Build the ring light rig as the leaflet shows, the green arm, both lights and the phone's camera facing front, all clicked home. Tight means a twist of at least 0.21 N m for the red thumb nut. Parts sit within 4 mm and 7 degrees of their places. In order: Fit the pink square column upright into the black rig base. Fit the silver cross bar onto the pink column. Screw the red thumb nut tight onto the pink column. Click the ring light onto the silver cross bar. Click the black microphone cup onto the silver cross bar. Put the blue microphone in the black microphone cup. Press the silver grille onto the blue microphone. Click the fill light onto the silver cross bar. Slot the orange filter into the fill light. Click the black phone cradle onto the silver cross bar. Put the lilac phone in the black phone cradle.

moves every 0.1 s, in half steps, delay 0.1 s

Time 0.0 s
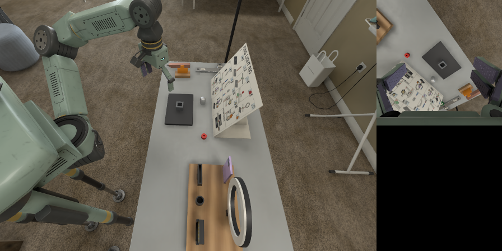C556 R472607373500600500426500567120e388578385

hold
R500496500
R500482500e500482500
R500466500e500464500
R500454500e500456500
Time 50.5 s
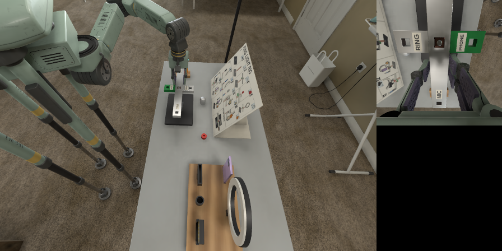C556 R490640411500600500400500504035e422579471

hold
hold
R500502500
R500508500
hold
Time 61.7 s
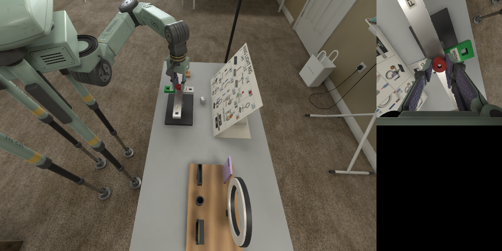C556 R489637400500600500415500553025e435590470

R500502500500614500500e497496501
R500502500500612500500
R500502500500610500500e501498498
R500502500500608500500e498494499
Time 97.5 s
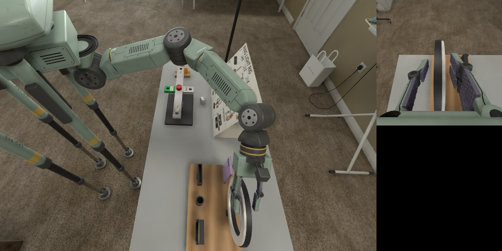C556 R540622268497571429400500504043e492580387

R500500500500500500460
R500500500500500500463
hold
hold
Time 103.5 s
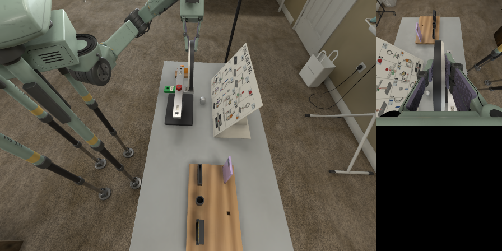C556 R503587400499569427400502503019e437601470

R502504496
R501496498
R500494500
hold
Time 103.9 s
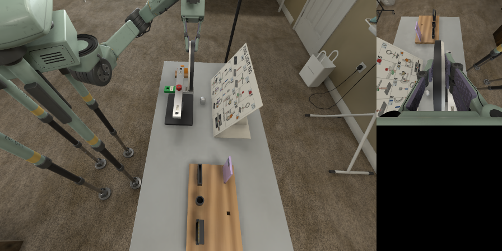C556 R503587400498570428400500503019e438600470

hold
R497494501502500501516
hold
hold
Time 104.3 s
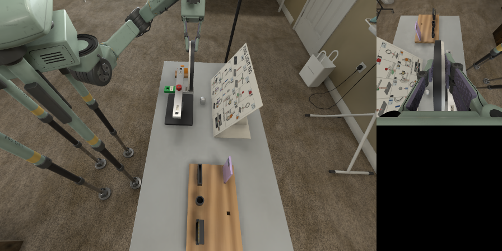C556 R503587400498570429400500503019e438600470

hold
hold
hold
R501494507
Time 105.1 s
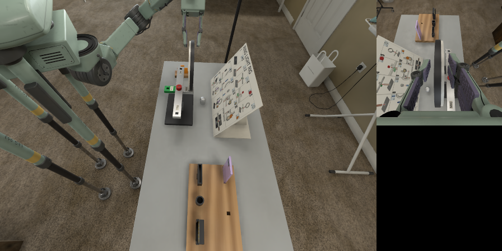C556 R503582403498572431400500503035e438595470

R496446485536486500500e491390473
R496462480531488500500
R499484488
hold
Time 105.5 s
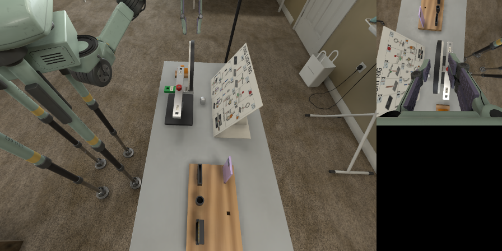C556 R502571401503586449400500494035e437574465

hold
hold
hold
hold
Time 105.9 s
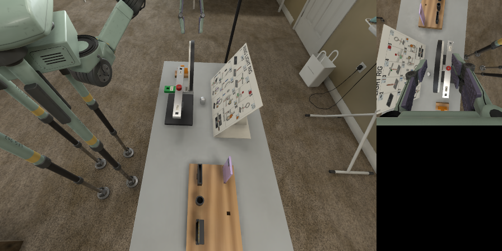C556 R502571401503586450400500494053e437574464

hold
B498502496
B492507483
B484515466
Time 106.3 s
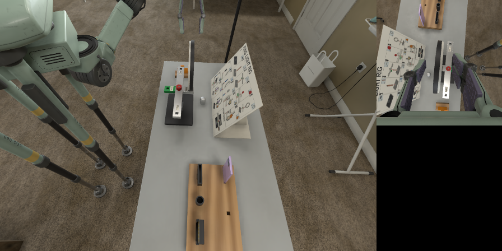C556 R502571400503586450400500495053e437574464

B478522452
B474526443
B473527441
B475526444
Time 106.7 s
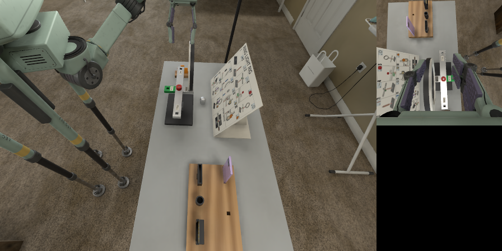C556 R491571380494586450401500513053e439574454

B479522453
R502500501 B485515467
B492507483
hold
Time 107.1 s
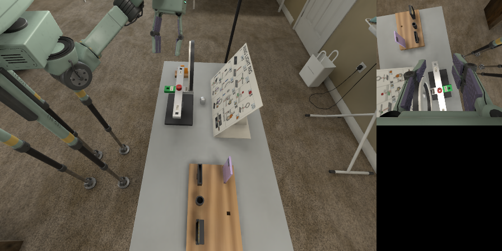C556 R483571369489586451403500523053e439574449

hold
hold
hold
hold
hold
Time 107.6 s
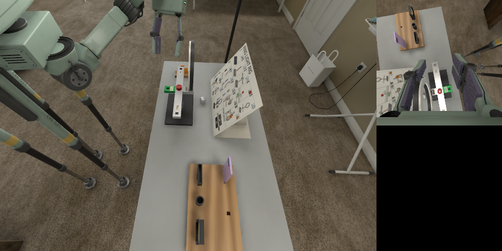C556 R483571369489586451403500523053e439574448

R504512487503500499500
R509526469504498500500
R517548442509496500500
R525566421513496497500
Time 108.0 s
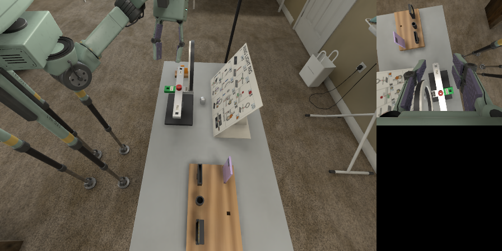C556 R485577362489588454402499522053e442574446

R527576409515494496500
R528580407515494496500
R530582403515494496500
R530580403515494496500
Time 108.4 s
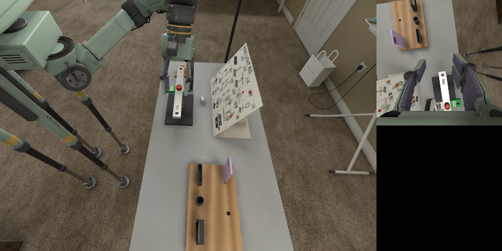C556 R491592344492593463402499518053e449573438

R530580403515494496500
R529578405515494496500e553512415
R529580405515494496500e555526407
R530582403513494495500e548526401
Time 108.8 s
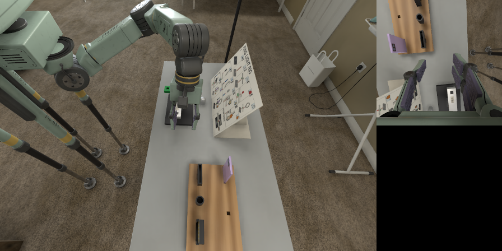C556 R497610323495597475401498514053e461573420

R530580403513494495500
R528580402515494496500
R531580401515494496500
R531582401515494496500
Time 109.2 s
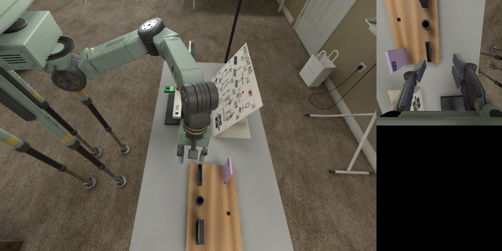C556 R505630299497599488400498509053e472579389

R528580407513494495500
R527580409513494495500
R522576428511494496500
R515572452506496496500
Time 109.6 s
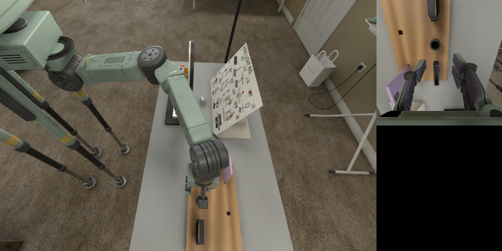C556 R510645282499600498400499505053e472585368

R510560476
R504544491501500498500
R501524498
hold
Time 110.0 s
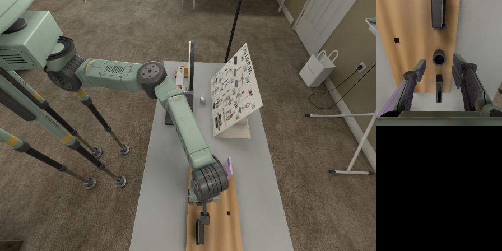C556 R512657277500600500400500504053e472593358

hold
hold
hold
R500510500
R500522500
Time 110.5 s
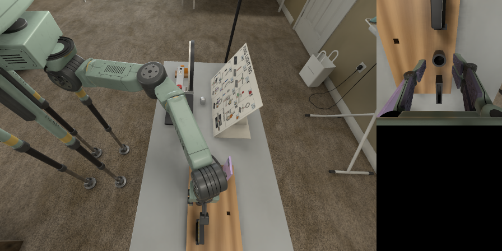C556 R512657277500600500400500504053e472593358

R502536501
R502540501
R499536502
R499526502
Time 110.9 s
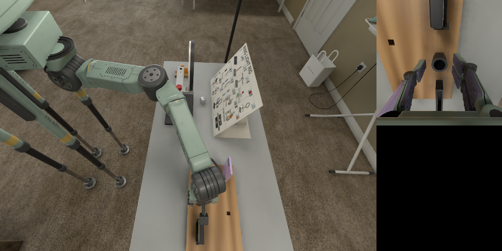C556 R512664277500600500400500504053e472596358

R502512501
hold
hold
R498500499500500500460
R500500500500500500460
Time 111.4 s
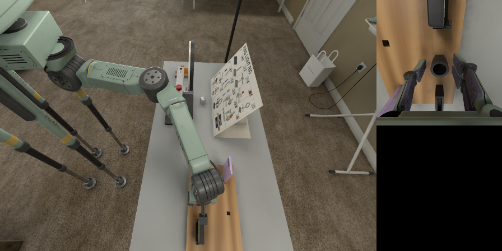C556 R512667277500600500400500504053e472598358

R500500500498500499460
R500500500500500500460
R500500500500500500460
R500500500500500500467
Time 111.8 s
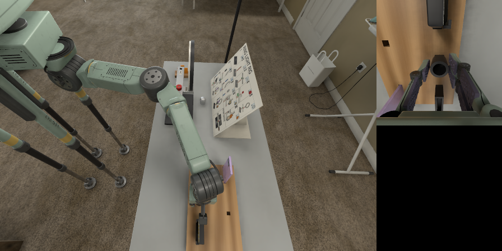C556 R512667277500600500400500504033e472598358

R500500500
hold
hold
hold
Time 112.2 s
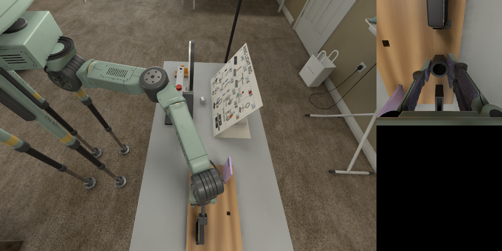C556 R512667277500600500400500504030e472598358

hold
hold
R500484500
R500464500
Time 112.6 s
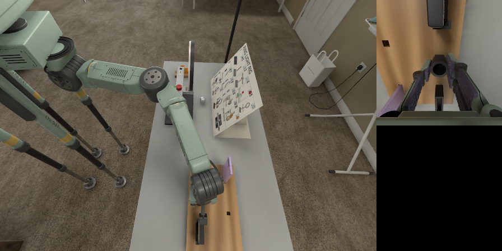C556 R512667277500600500400500504030e472598358

R497440501
R494424504
R483404507
R473388509
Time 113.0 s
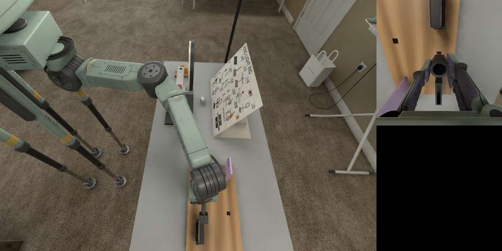C556 R511653278500600500400500504030e472589360

R470376512
R467376513
R465374512
R465376512
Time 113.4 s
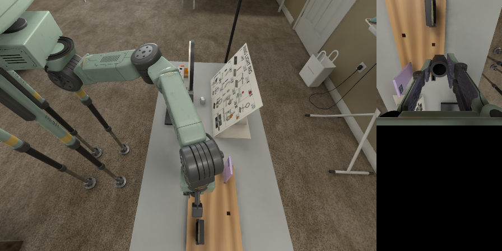C556 R504626280501600499400501504030e468575364

R466386519
R464394527
R460414541
R458434553
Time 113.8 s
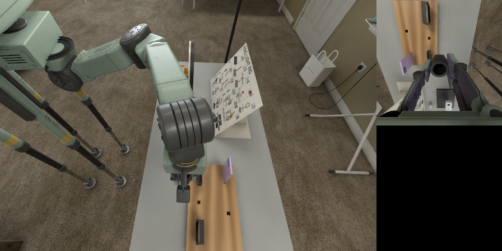C556 R497603284501600499400501504030e465566366

R457458570
R453478586e506498592
R453500600e508514606
R453516610e499514620
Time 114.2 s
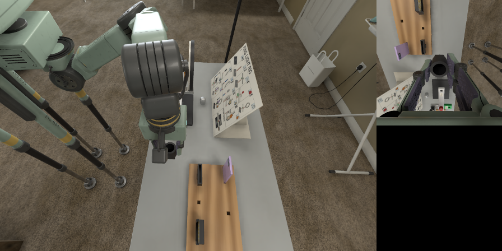C556 R485593302501600499400501504030e464561389

R450522616
R447526621
R448528619
R448528619
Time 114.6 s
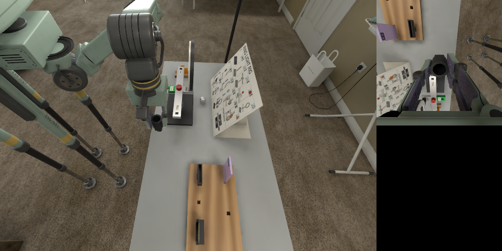C556 R474598327501600499400501504030e459564416

R447526621e445522618
R447526621e435526615
R449526618
R448528619e419542605
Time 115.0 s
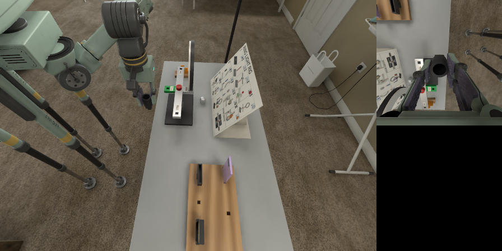C556 R464602350501600499400501504030e449568435

R448526619501498503500e387520603
R453526619e359508598
R465524617501500503500e351508581
R482524609e362510559
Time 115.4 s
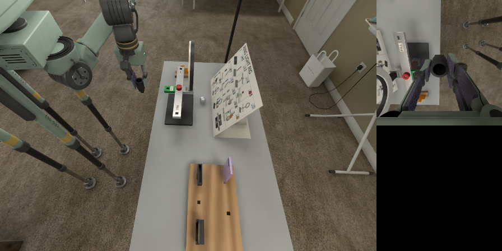C556 R451609379501600500400501503030e417575462

R504522606e375508541
R525520599e401500520
R549520595e435500510
R568518593e476514508
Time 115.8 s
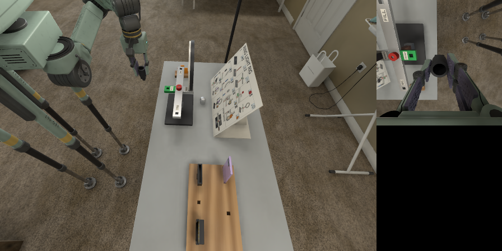C556 R452613399500600499400500504030e398576467

R586516589e497498501
R599516589e514486494
R603516586e534498494
R604518584
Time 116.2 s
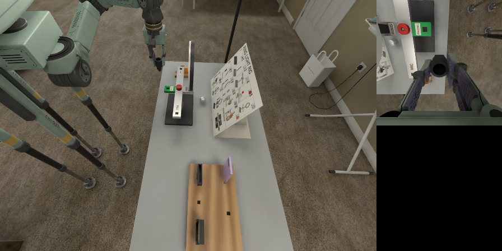C556 R472617421499600499400499504030e398576467

R595524575
R576530559
R547536536
R520536514
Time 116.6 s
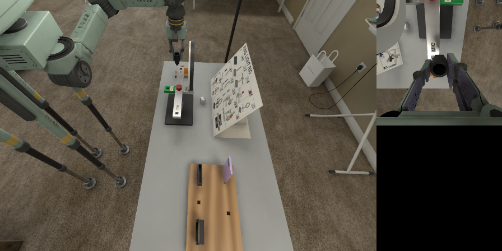C556 R488621435499600499400499504030e406579467

R505522503
R502508501
hold
hold
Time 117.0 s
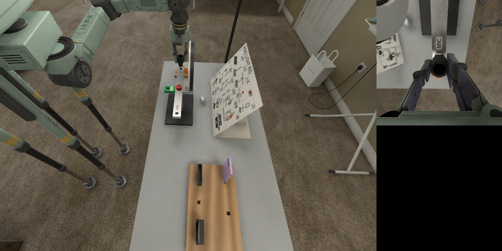C556 R491626437500600500400500504030e407582467

R500508500
R502518501
R502522501
R500520500
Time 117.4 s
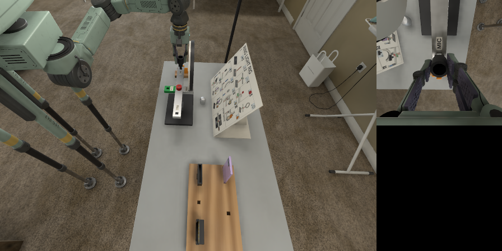C556 R491628437500600500400500504030e407583467

R500520500
R500518500
R500512500
hold
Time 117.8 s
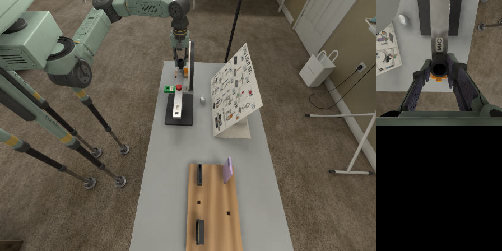C556 R491632437500600500400500504030e407585468

hold
R500514500
R500522500
R500530500
R500536500
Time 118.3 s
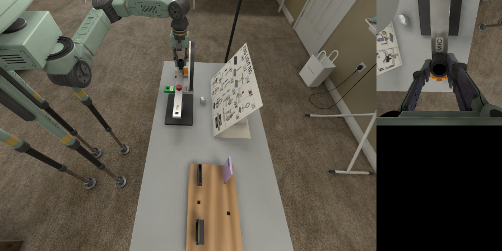C556 R491632437500600500400500504030e407585468

R500536500
hold
R500528500
R500518500
R500508500
